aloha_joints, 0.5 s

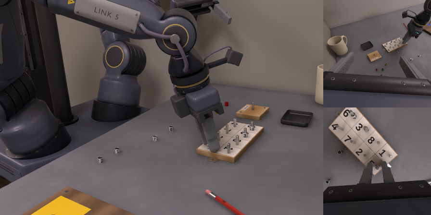R joints -9 39 16 85 -24 54 156, 535 -37 28, 14 22 -97, 84 -54 0, 22. L joints 12 -34 -2 131 34 36 107, 358 239 215, 81 -34 -47, -43 -90 -10, 110. Torso joints 410. Camera 858 -542 318, -62 71 -34, 76 64 -6
[0.204, -0.602, -0.028, 2.279, 0.593, 0.620, 1.873, 1.00, -0.157, 0.680, 0.277, 1.488, -0.423, 0.946, 2.731, 0.20, 0.410]

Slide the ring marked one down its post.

[0.204, -0.604, -0.028, 2.280, 0.593, 0.621, 1.873, 1.00, -0.164, 0.608, 0.284, 1.499, -0.396, 1.003, 2.729, 0.20, 0.410]
